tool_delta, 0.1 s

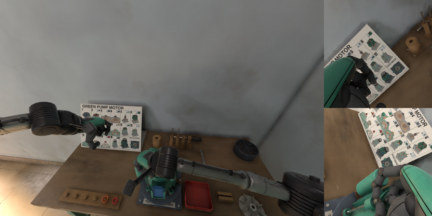R -62 481 245, 1 100 0, -62 0 78, 0, tips 12 38 106, 26 53 107, 7 45 76, -10 41 69, -21 39 62. L -237 376 319, 1 100 1, -26 1 -97, 21, tips 17 -22 106, 17 -72 107, 7 -43 74, -10 -40 66, -21 -39 60. Base. Camera 692, 0 57 82, 100 0 0

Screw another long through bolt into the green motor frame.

R499500502500500500500t506507496i495492495m500500499r500500500l500500500 L500500500500500500501t500500500i500500500m500499499r500500499l501500499 B500500500
